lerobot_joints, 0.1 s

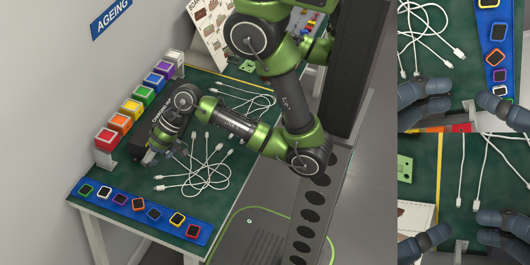R joints -2 -29 133 -37 -85 -103, 326 -273 148, 16 3 -99, -26 97 -1, 25, tips 0 -22 130, 12 21 131, -12 21 131. L joints 3 -32 139 -34 -82 -109, 314 286 173, 19 -6 -98, 29 96 0, 25, tips 0 22 130, 12 -21 131, -12 -21 131. Torso joints 777. Base. Camera -217 1102 1292, 31 -62 -72, -90 -44 0
{"right_j1.pos": -2.1, "right_j2.pos": -29.0, "right_j3.pos": 132.8, "right_j4.pos": -37.3, "right_j5.pos": -85.4, "right_j6.pos": -102.6, "right_grip.pos": 20, "right_thumb_x.pos": 0.0, "right_thumb_y.pos": -21.7, "right_thumb_z.pos": 129.7, "right_index_x.pos": 11.5, "right_index_y.pos": 20.9, "right_index_z.pos": 130.8, "right_middle_x.pos": -11.5, "right_middle_y.pos": 20.9, "right_middle_z.pos": 130.8, "left_j1.pos": 3.3, "left_j2.pos": -32.1, "left_j3.pos": 138.6, "left_j4.pos": -33.8, "left_j5.pos": -82.0, "left_j6.pos": -108.8, "left_grip.pos": 20, "left_thumb_x.pos": 0.0, "left_thumb_y.pos": 21.6, "left_thumb_z.pos": 129.7, "left_index_x.pos": 11.5, "left_index_y.pos": -20.5, "left_index_z.pos": 130.9, "left_middle_x.pos": -11.5, "left_middle_y.pos": -20.5, "left_middle_z.pos": 130.9, "t1.pos": 776.9, "forward.pos": 0.0, "left.pos": 0.0, "turn_left.pos": 0.0}

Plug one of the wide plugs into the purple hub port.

{"right_j1.pos": -11.7, "right_j2.pos": -18.7, "right_j3.pos": 115.9, "right_j4.pos": -42.8, "right_j5.pos": -94.8, "right_j6.pos": -90.1, "right_grip.pos": 20, "right_thumb_x.pos": 0.0, "right_thumb_y.pos": -21.9, "right_thumb_z.pos": 129.8, "right_index_x.pos": 11.5, "right_index_y.pos": 20.7, "right_index_z.pos": 131.0, "right_middle_x.pos": -11.5, "right_middle_y.pos": 20.7, "right_middle_z.pos": 131.0, "left_j1.pos": 3.4, "left_j2.pos": -32.1, "left_j3.pos": 138.6, "left_j4.pos": -33.7, "left_j5.pos": -82.0, "left_j6.pos": -108.9, "left_grip.pos": 20, "left_thumb_x.pos": 0.0, "left_thumb_y.pos": 21.8, "left_thumb_z.pos": 129.8, "left_index_x.pos": 11.5, "left_index_y.pos": -20.6, "left_index_z.pos": 131.1, "left_middle_x.pos": -11.5, "left_middle_y.pos": -20.6, "left_middle_z.pos": 131.1, "t1.pos": 777.0, "forward.pos": 0.0, "left.pos": 0.0, "turn_left.pos": 0.0}
